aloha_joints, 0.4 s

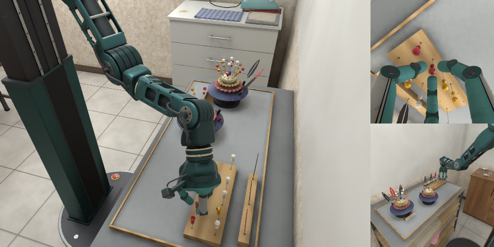R joints 27 34 57 -26 -62 -138, 539 -275 83, -3 2 -100, -46 89 3, 21, tips 0 -19 152, 17 10 153, -16 9 152. Torso joints 792. Base. Camera 638 -674 675, -24 74 -63, 95 30 -1
[0.463, 0.598, 0.997, -0.445, -1.076, -2.404, 0.14, 0.000, -0.019, 0.152, 0.017, 0.010, 0.153, -0.016, 0.009, 0.152, 0.792, 0.000, 0.000, 0.000]

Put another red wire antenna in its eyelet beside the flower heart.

[0.461, 0.602, 0.991, -0.448, -1.075, -2.412, 0.07, 0.000, -0.015, 0.152, 0.012, 0.007, 0.153, -0.012, 0.007, 0.152, 0.792, 0.000, 0.000, 0.000]
